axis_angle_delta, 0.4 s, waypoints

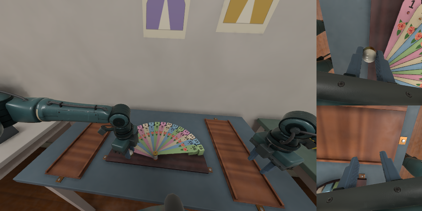R 370 -344 124, 0 0 -100, -96 -29 0, 40. L 370 164 107, 0 0 -100, 98 -19 0, 24. Base. Camera 117 10 536, 82 10 -56, 11 -99 0

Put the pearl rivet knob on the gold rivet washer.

right position: 0.0 0.0 0.0
left position: 2.9 -8.4 -0.4; rotation: -0.19 0.12 0.98 0.6; gripper: 0.0
base: 0.0 0.0 0.0
